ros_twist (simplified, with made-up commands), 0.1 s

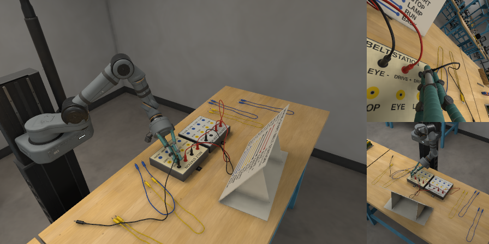R 592 277 81, 79 -35 -50, 47 -19 86, 14. Base. Camera 1137 -337 832, -52 64 -56, 80 60 -5

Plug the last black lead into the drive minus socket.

twist: {linear: {x: -0.001, y: 0.003, z: -0.029}, angular: {x: 0.03, y: 0.08, z: 0.00}}
gripper: {position: 0.000}
cmd_vel: {linear: {x: 0.000, y: 0.000}, angular: {z: 0.00}}
